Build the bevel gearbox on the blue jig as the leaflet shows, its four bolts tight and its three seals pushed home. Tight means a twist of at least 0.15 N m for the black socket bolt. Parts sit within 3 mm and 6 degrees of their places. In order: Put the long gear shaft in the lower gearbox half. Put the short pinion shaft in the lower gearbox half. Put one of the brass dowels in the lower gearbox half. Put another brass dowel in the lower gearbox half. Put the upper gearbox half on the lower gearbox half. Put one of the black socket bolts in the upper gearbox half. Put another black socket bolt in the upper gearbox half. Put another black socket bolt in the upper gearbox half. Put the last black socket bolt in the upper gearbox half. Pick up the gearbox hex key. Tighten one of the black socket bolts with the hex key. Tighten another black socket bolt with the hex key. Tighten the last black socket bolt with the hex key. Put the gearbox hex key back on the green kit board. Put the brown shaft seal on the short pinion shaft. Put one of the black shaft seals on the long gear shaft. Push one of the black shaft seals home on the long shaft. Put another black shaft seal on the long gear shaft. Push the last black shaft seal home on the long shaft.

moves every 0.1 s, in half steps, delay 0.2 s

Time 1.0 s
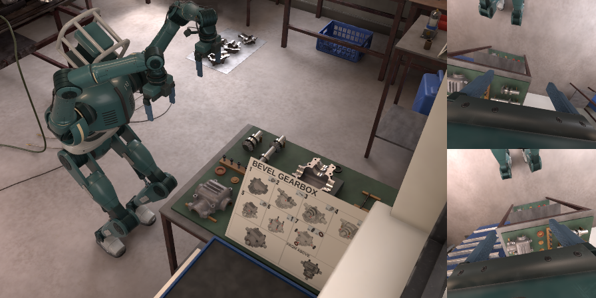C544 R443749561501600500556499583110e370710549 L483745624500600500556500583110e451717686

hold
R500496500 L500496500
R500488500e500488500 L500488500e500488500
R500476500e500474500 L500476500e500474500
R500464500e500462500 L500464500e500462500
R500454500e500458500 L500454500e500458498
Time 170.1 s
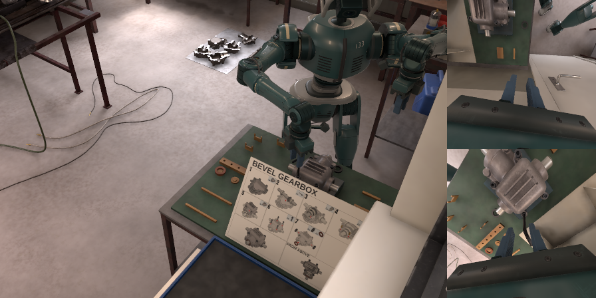C544 R560768514503600503544501410030e522719578 L640722529501600499571500571022e685692584

hold
hold
hold
hold
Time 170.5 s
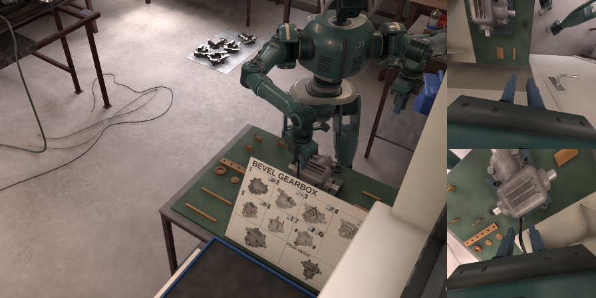C544 R563770513506600504558500419030e524721577 L640722529501600499571500571022e685692583

hold
hold
hold
hold
hold
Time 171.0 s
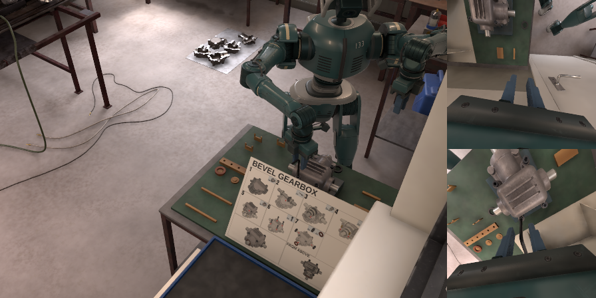C544 R563770513506600504558500418030e524721577 L640722529501600499571500571022e685692583

hold
R498498500500494498486
R498498500499488496470
R498500500
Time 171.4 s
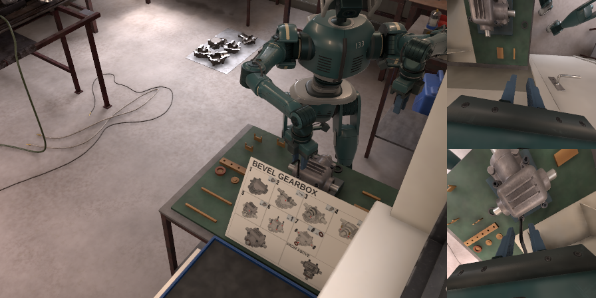C544 R563770513506600504558500418030e524721577 L640722529501600499571500571022e685692583

R500502500500496500500
R500500500
hold
hold
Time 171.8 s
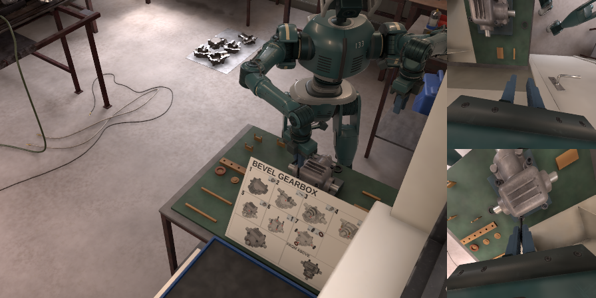C544 R562770513507600504562499422006e524721577 L640722529501600499571500571022e685692584

hold
R504500501495500507500
R507500504491508515500
R507500504493544513500
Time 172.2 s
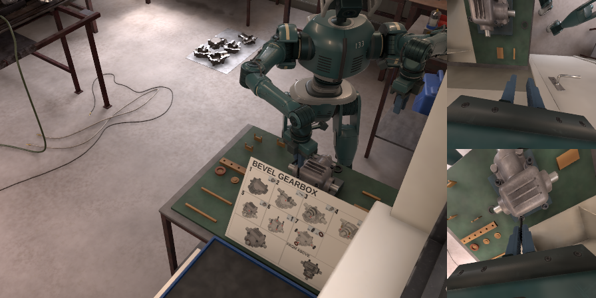C544 R562770513506600504562499422006e524721577 L640722529501600499571500571022e685692584

R502500500497584506500
R500500498500606500500
R500500498500602500500e504490501
R502500500498566502500
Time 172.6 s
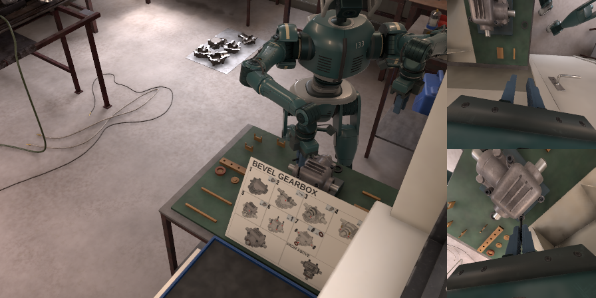C544 R563770514499600500526500404006e524719577 L640722529501600499571500571022e685692583

hold
hold
R500500498500500498500
hold
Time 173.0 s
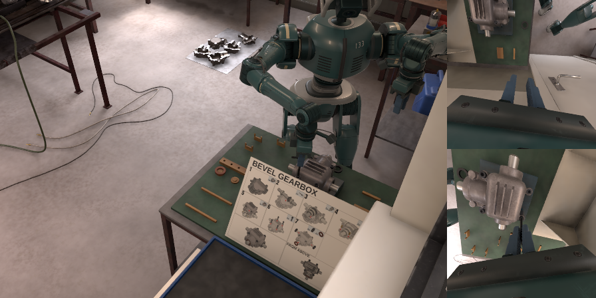C544 R564770514499600500487500401006e524718577 L640722529501600499571500571022e685692584

hold
R500500500500522500500
R500500500498546500500
R500500500498558500500
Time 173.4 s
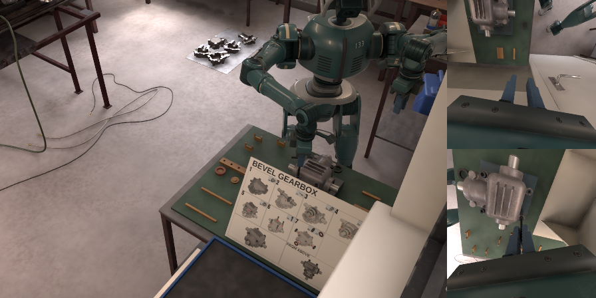C544 R563770514499600500486500401006e524718577 L640722529501600499571500571022e685692583

R500500498498558500500
R502500498500556500500
R502500498500556500500
R502500500498558500500
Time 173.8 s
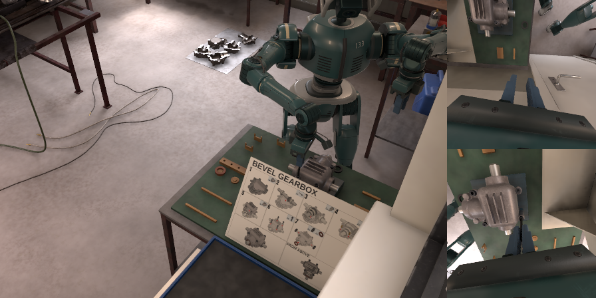C544 R563770514499600500448500415006e524718577 L640722529501600499571500571022e685692584

R500500500498558500500
R500500498498558500500
R500500500500498500500
hold
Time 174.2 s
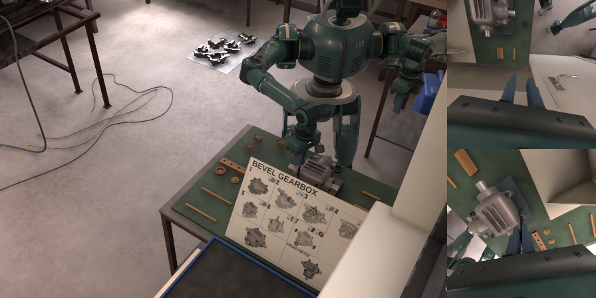C544 R564770514500600500418500443006e524717577 L640722529501600499571500571022e685692583

hold
hold
hold
R500488500
R502472500500502500500
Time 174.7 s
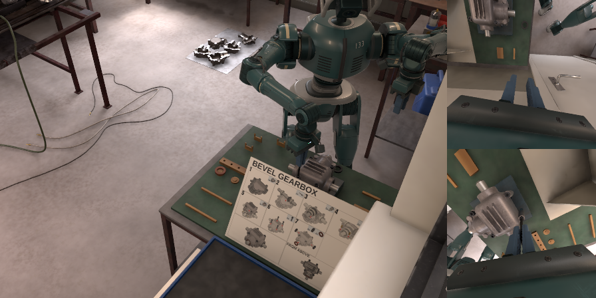C544 R564770514500600500421500438006e524717577 L640722529501600499571500571022e685692584

R506450501500514500500
R511440504500526500500
R531452510500534500500
R550474516500538502500
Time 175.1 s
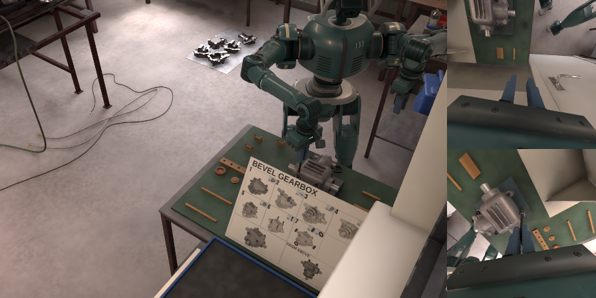C544 R564762514500600500418500443006e525715577 L640722529501600499571500571022e685692583

R561490520500538502500
R565496521500538500500
R565500521500538500500
R565500521500538500500
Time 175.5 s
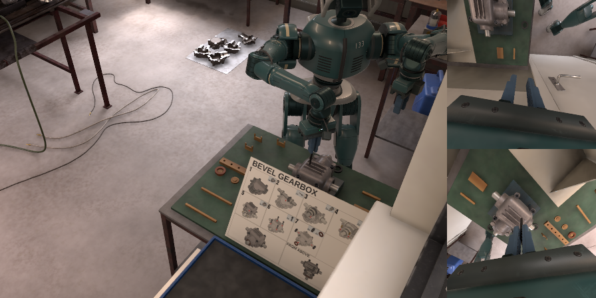C544 R575757517499600500405499468006e529711577 L640722529501600499571500571022e685692584

R565500521500538500500
R564504519500538500500
R550518516500532500500
R533530510500524500500e513502496
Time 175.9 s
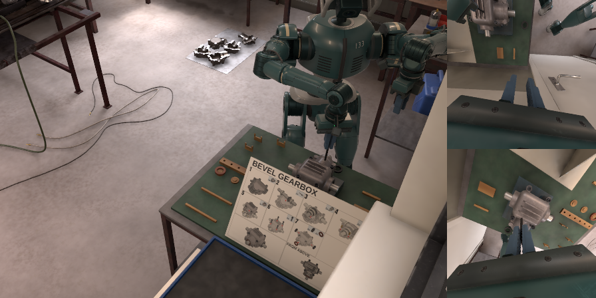C544 R589757522499600500400499495006e536709575 L640722529501600499571500571022e685692584

R515524505500514498500
hold
hold
hold
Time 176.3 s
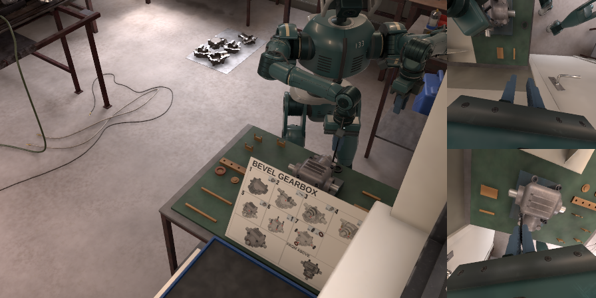C544 R595762524500600501401500510006e540709574 L640722529501600499571500571022e685692583

R500516500
R502530500498500502500
R500530500
R500520500
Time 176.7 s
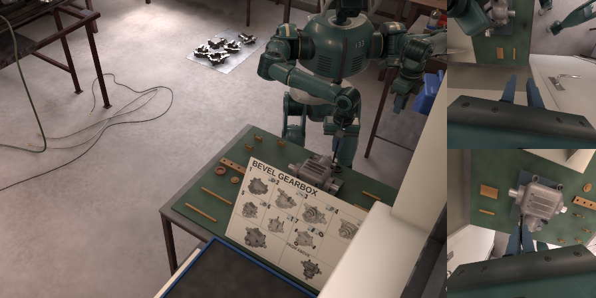C544 R595764524500600501401500510006e539710574 L640722529501600499571500571022e685692583

R500514500
R500512500
hold
hold
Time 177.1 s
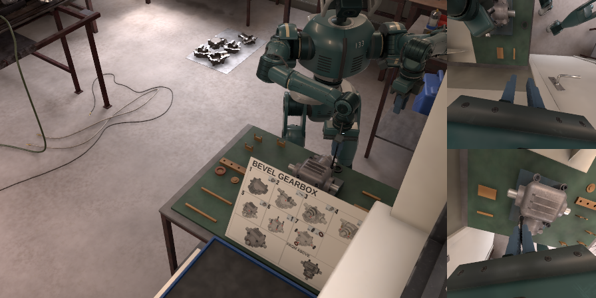C544 R595768524499600500401499510006e539712573 L640722529501600499571500571022e685692583

R500502500500500500510
R500502500500500500508
hold
hold
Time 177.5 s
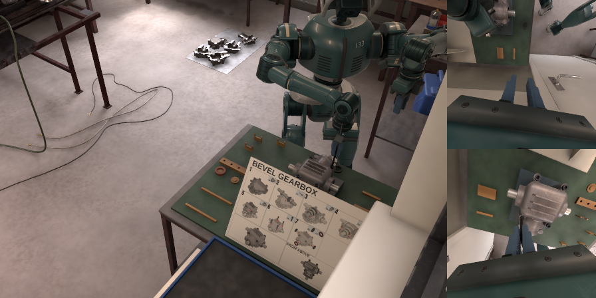C544 R595768524499600500401499510011e539712573 L640722529501600499571500571022e685692583

R500498500500500500531
R500490508
R501482515
R507482518
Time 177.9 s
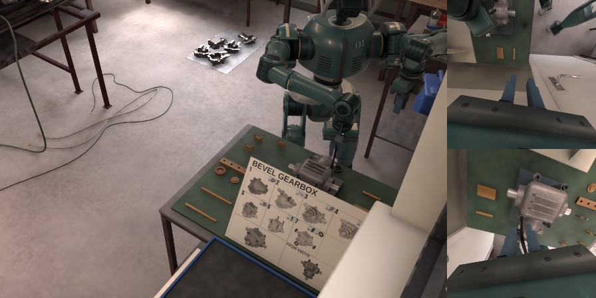C544 R595768524499600500401499510023e539713573 L640722529501600499571500571022e685692583

R513488517
R521494516
R528498514
R538500505500496500500
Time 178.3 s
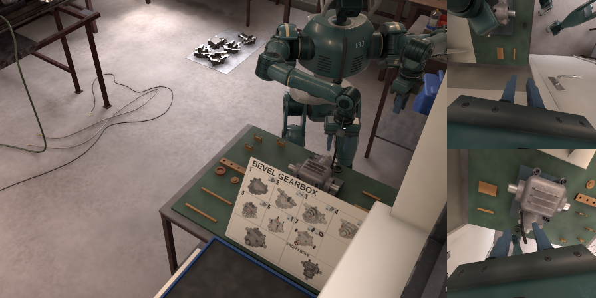C544 R597765528499600500401500510045e538711574 L640722529501600499571500571022e685692583

R544502494500494500500
R540502481500492500500
R530502469500492500500
R510500459500492500500
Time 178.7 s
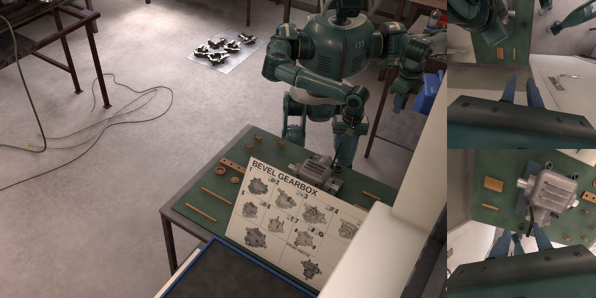C544 R604765528499600500400499507045e543710573 L640722529501600499571500571022e685692583

R492500460500490500500
R474500468500490498500
R461502480500492500500
R455500499500492500500
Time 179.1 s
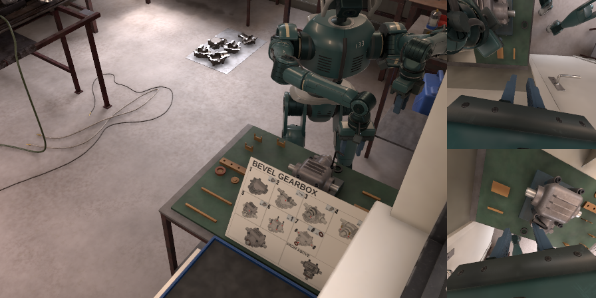C544 R606765520499600500400499500045e551713571 L640722529501600499571500571022e685692583

R458500516500492500500
R467500532498492500500
R483500544500492500500
R503500545500490500500
